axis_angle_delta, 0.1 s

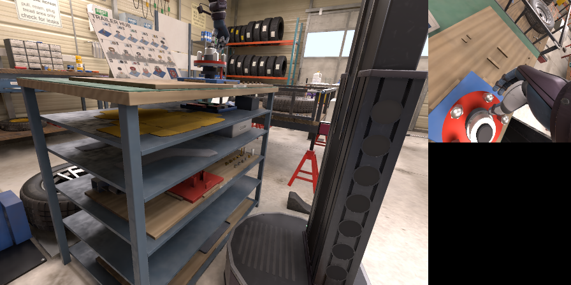R 442 -234 1016, 9 36 -93, -23 -90 -37, 28, tips 7 9 106, 20 49 105, 5 50 106, -8 34 55, -18 33 50. Base. Camera 126 706 891, 29 -91 -30, -95 -32 5

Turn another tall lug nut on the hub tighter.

position: 0.0 -0.2 0.0; rotation: 0.68 0.63 0.38 0.2; gripper: 0.9; thumb: 0.5 2.0 -0.1; index: 0.0 0.0 0.0; middle: 0.0 0.1 0.0; ring: 0.0 0.0 0.0; little: 0.0 0.0 0.0
